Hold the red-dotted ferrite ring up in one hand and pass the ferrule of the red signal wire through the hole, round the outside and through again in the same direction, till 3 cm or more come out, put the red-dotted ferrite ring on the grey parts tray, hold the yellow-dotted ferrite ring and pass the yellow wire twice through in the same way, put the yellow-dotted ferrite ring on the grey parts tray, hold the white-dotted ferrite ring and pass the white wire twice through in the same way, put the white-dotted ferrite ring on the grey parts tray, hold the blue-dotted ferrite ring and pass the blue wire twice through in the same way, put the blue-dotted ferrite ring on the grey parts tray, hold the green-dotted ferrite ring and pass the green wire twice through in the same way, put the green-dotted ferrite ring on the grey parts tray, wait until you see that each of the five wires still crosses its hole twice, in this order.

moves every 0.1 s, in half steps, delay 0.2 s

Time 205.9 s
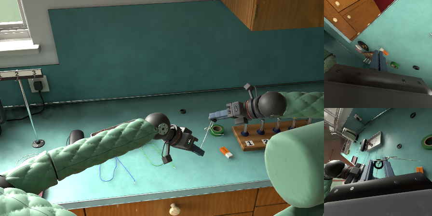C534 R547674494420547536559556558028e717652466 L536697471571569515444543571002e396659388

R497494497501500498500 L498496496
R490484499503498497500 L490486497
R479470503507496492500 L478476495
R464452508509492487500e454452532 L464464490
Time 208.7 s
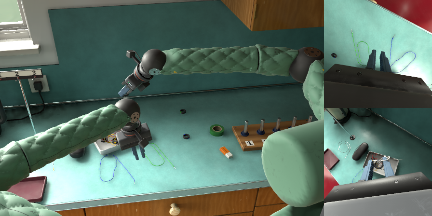C534 R464663521443574535551499586028e622620490 L480702473512599511407515468013e390639372

L463508497487476512500
R503496497 L480502499491486508500
hold
hold
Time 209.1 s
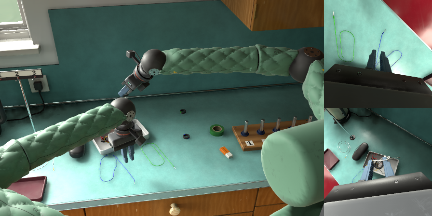C534 R464663521443574535551499586028e622620490 L470705473501600501414502448013e390638374

hold
hold
R503496500
R506496500 L503496500
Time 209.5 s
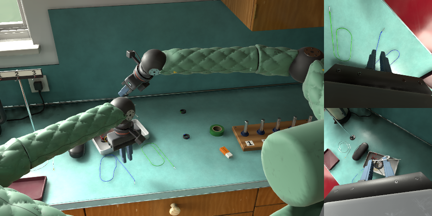C534 R464663521443574535551499586028e622620490 L469705473500600500416500446013e391638374

R506496500 L506496500
L506496500
hold
R504496498
